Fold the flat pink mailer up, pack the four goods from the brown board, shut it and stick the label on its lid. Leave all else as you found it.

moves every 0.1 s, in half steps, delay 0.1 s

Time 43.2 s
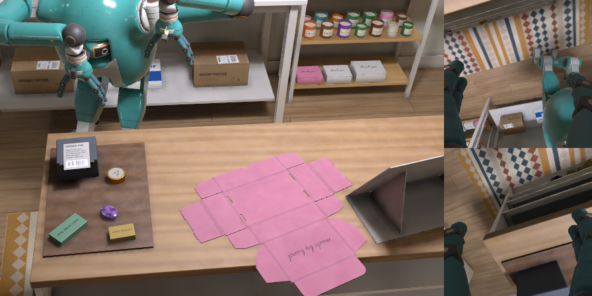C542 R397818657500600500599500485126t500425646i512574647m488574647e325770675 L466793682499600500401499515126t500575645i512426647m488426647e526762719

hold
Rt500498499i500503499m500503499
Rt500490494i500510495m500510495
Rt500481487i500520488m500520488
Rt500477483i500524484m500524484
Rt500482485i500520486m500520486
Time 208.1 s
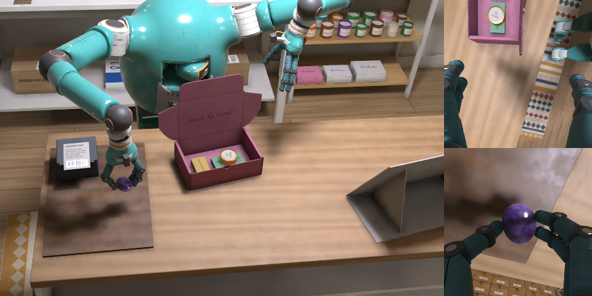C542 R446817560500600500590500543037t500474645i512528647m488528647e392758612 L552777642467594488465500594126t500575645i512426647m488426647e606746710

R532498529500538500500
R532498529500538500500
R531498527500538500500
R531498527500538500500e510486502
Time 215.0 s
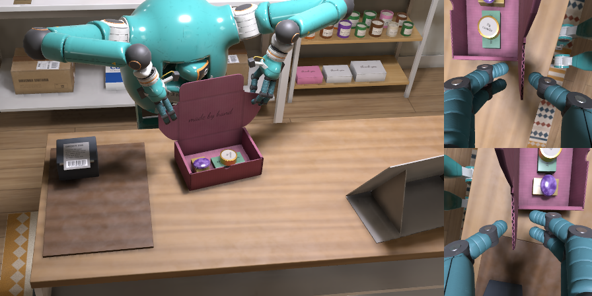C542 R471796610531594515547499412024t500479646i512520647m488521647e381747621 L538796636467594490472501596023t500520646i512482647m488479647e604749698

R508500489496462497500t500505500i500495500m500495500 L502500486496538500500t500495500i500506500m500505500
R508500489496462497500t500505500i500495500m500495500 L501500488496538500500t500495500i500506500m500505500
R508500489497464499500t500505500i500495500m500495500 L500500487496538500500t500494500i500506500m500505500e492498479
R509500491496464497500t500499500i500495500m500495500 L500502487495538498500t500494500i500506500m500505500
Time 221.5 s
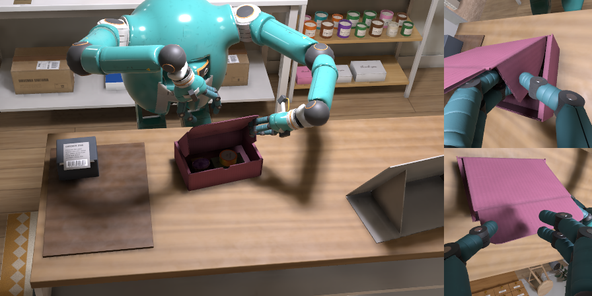C542 R504779594537591521586458530051t500466645i512534647m488533646e417749610 L538807609432563538573556539000t500510644i512492647m488496645e588774660

R552516497
R527506496
R508504498
hold
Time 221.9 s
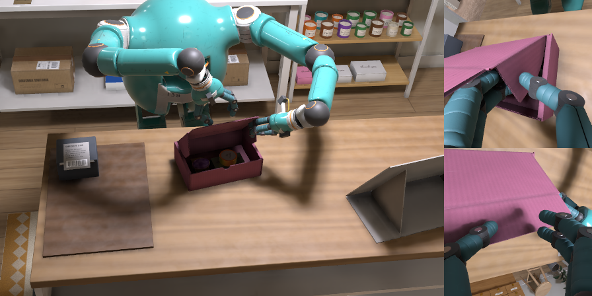C542 R511781593537591521586458530050t500466645i512534647m488533646e423750609 L538808609432563538573556539000t500510644i512492647m488496645e588775660

hold
R501504497 L500502500t500496499i500507497m500508495
R502506495 L503502501t500501500i500501500m500501500
R503508492 L504500503t500502500i500499500m500499500
R503510492 Lt500503500i500498500m500498500
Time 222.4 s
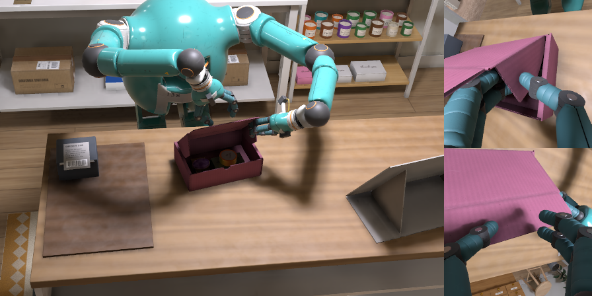C542 R511782593537591521586458530049t500467645i512534647m488533646e423750609 L538808609432563538573555540002t500511644i512490648m488495645e588775661

R504510494t500499501 L503498501t500504500i500497499m500496499
R502510495t500498501 L504494500497498499500t500508501i500490499m500489501
Rt500497501 L511482495495486494500t500519501i500480498m500480501
R501506497 L517468490491476491500i500479498m500482502
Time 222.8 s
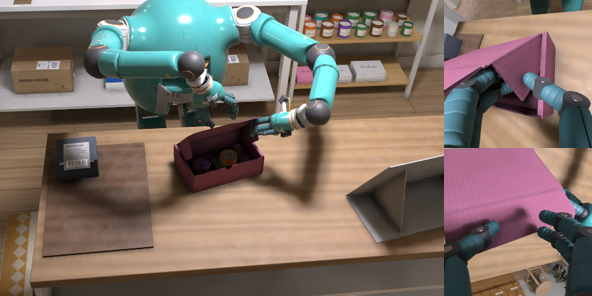C542 R511783592537591521586458530048t500468645i512534647m488533646e424750609 L539807609432564536573555541013t500517644i512485647m488489645e589775661

Rt500496501 L532462487488474497500t500509501i500481498
L544462490487478504500t500501500i500489499
L562472508487482510500i500498500m500497500
Rt500497500 L566486531489484510500t500499500i500505501e550494572
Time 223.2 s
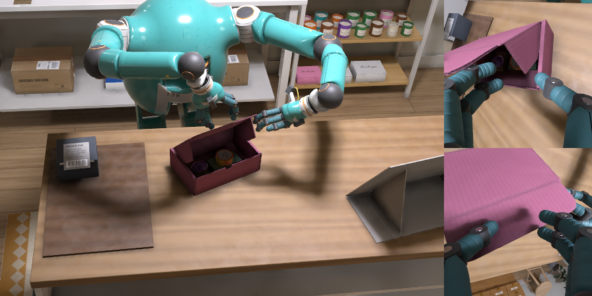C542 R511783591537591521586458530050t500466646i512534647m488533646e424751609 L548799607427566516564560548043t500529645i512465645m488473647e597770671

L535502554489484496500i500507501e553482592
L495514573490484483500i500506501
R503516488 L472522586488484475500
R509540472 L468526591489484472500
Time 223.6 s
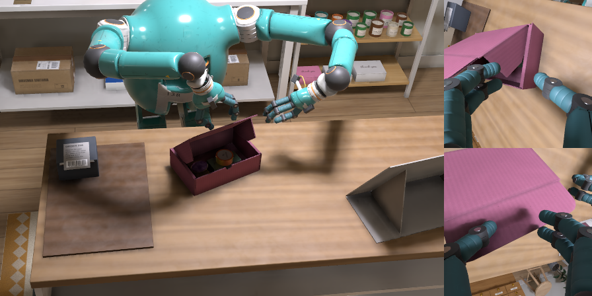C542 R512784591537590521586458530052t500464646i512534647m488533646e425751609 L550801621432573501564558551040t500529645i512472646m488472647e607766692

R515554462t500499500 L456526581490484474500
R515558457500502500500t500500501 L441526562491486476500
R516558459501504497500 L421524538491488477500
R512562461503506496500t500500501 L402524518493490481500e489486463
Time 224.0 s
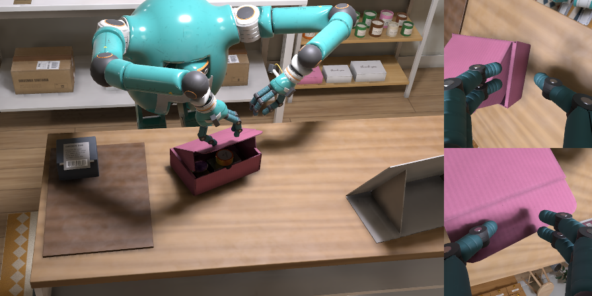C542 R514794584537590522586458529051t500465646i512534647m488533646e428756608 L541807634446584490567550554040t500529645i512472646m488472647e610762704

R510564466504506498500t500500499 L396522501494492487500
R510564469505508497500t500499499 L397522489496494491500
R509566473506512495500e504536494 L401522478
R505566478509516496500e499536494 L403522469
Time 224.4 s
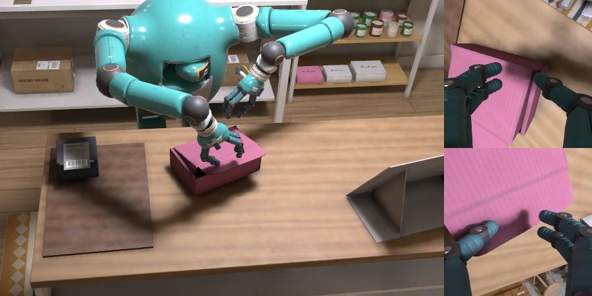C542 R517810576541588523586454521050t500466645i512534647m488533646e432767606 L517812633455588483569546556040t500529645i512472646m488472647e604761686

R502548486505512497500e498524496 L404522462
L406520461
L426526465
L451534468
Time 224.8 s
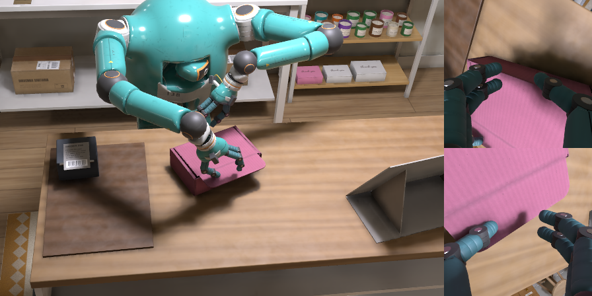C542 R517816574543587523587453516050t500466645i512534647m488533646e432770605 L498818624456588484569545556040t500529645i512472646m488472647e591763666

R501502502 L478532468
Rt500499501 L493528472
L500520482
R500500500
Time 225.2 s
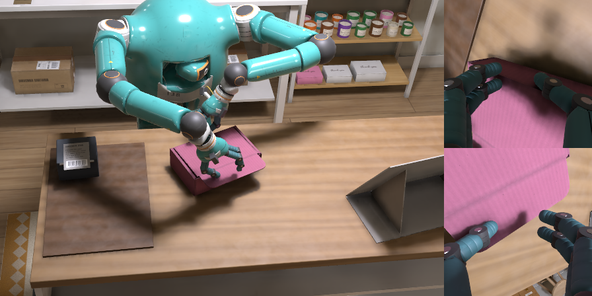C542 R518816574543587523587453516050t500466646i512534647m488533646e432770605 L495823619455588483569546556039t500529645i512472646m488472647e588767662

hold
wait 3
R501502497
hold
hold
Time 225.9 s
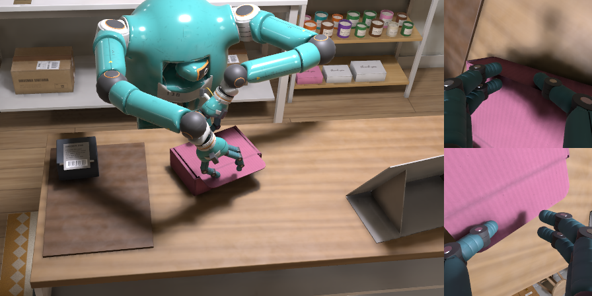C542 R518816574543587523587453516050t500466646i512534647m488533646e432770605 L495823619456588483569546556039t500529645i512472646m488472647e588767662

hold
R502498499t500500499 L499498498t500501501
R502496499e498506496 Le501500497
Re497512493 Le503508496
Re493520490 Le505520496
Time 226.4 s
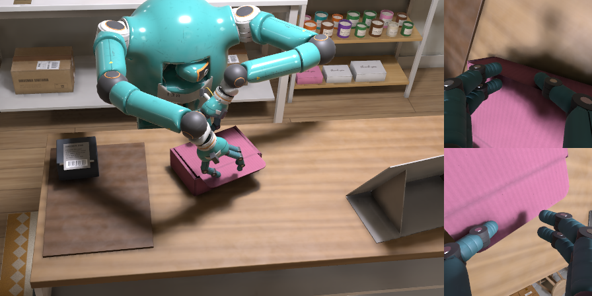C542 R518816574543587523587453516049t500467645i512534647m488533646e432771605 L495824619456588483569545556040t500529646i512472646m488472647e588768661

R500494500e496516491 Le505522496
Rt500499501e498520490 Le504526494
R500496500e499516494 L500496500e503522496
R500504500e502520495 L500502500t500500499e501520497
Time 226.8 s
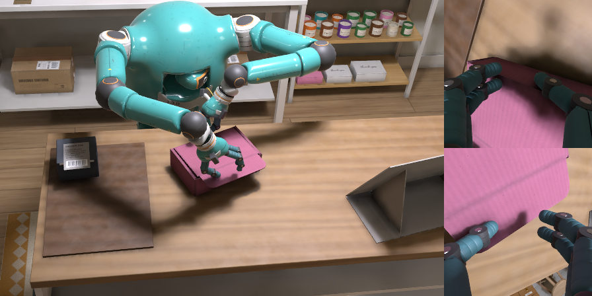C542 R517816574543587523587453516050t500466645i512534647m488533646e431775603 L495824619455588483569546556040t500529646i512472646m488472647e589773660

Re501512497 Le501514497
R500504500 L500504500
hold
L500502500t500499500
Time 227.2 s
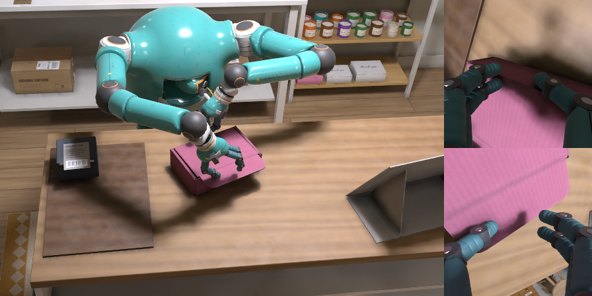C542 R518815574543587523587453516050t500466646i512534647m488533646e431777603 L495823619455588483569546556040t500529645i512472646m488472647e589775660

R500504500
hold
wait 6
R500502500502498499500 L500502500500498500500
R501502502502490499500 L492502497500494500500
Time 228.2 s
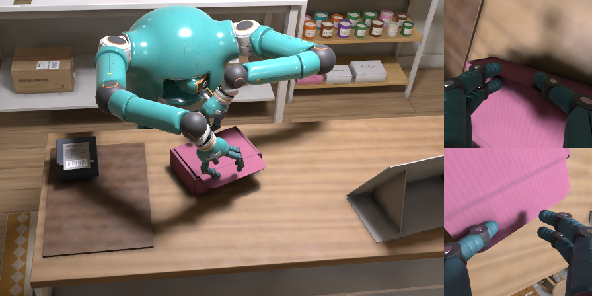C542 R518816574543587523587453516050t500466646i512534647m488533646e432777603 L495824619456588483569546556039t500529645i512472646m488472647e589775660

R500502504500482500500 L483500497500488500500
R500500504500476500500 L481500493501484502500t500501500
R500502504503476501500t500499499 L486500489501482502500
R508516498505486502500 L490500483500482500500
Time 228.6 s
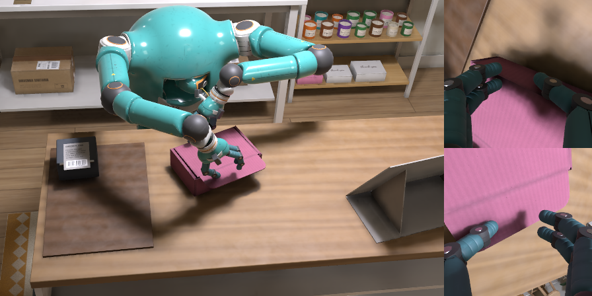C542 R517816575539587530583453529050t500466645i512534647m488533646e437778603 L492824617457588478562546564040t500529645i512472646m488472647e586773657

R517532494505496502500 L490500483500486500500
R520542491508500503500 L494500487500492500500
R520546491510500502500t500499501
R515554495508500503500
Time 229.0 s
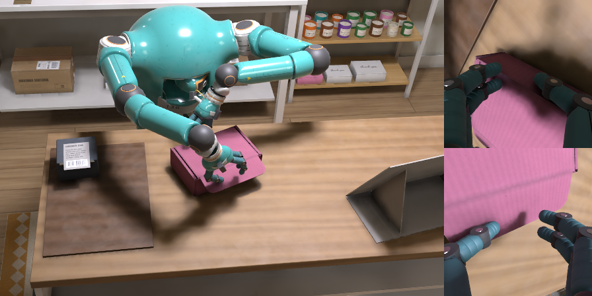C542 R521822573536586536583453528046t500470643i512534647m488533646e448782606 L490823614459588475558546568040t500529645i512472646m488472646e584773656

R508556498505500502500t500494503
R502554499504500503500t500492503
R498546501504502503500t500491503 L500500500498500501500
R499512512505502497500t500490502 L503498501495500507500
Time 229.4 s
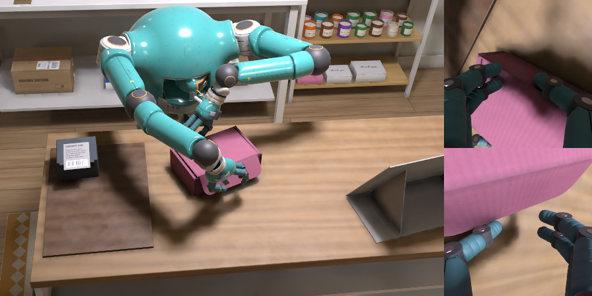C542 R522832573535585539584454527048t500468646i512534647m488533646e452787606 L490824614459588475557546567040t500530645i512472646m488472646e584773656

R499470521505500493500 L505498502490500516500t500499500
R492444526506496488500t500496500e456478483 L507498501487500519500
R487438528507490488500e459478488 L507498501487500519500t500498500
R483446530502480486500t500501500e463482491 L506498499487500519500t500498500e531516532
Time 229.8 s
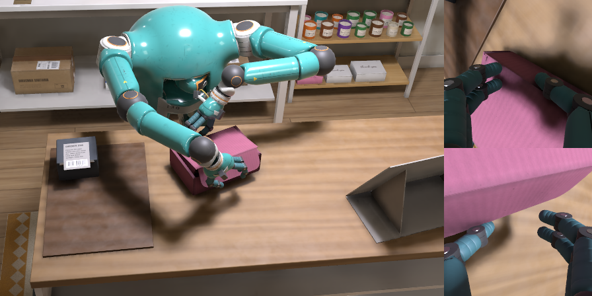C542 R521825577539582542581448527055t500461646i512534647m488533646e446786604 L491823615450581470552556564041t500530645i512472646m488472646e589775659

R482458531498472486500t500502500e466486494 L506498499488500521500
R483472530493468486500t500503500 L507496501488500521500t500498500
R485496525493468486500t500503499 L507500501488500517500t500497500
R491518513497472488500t500504499 L504500498497500504500t500497500
